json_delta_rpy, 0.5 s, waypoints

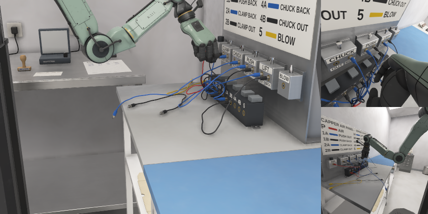R 641 58 175, 15 25 -96, 42 -89 -17, 7, tips 22 37 129, 24 75 131, 8 52 90, -13 48 80. Base. Camera 219 -1326 477, 17 93 -32, 98 -18 -1

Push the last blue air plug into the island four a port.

{"arm": {"position": {"x": -75.2, "y": 13.7, "z": -33.2}, "rotation": {"roll": -0.6, "pitch": -1.3, "yaw": 46.4}, "thumb": {"thumb_x": -0.1, "thumb_y": 0.1, "thumb_z": 0.1}, "index": {"index_x": -0.1, "index_y": -0.2, "index_z": 0.6}, "middle": {"middle_x": -0.8, "middle_y": -0.3, "middle_z": -0.3}, "ring": {"ring_x": 0.0, "ring_y": 0.0, "ring_z": 0.1}}}
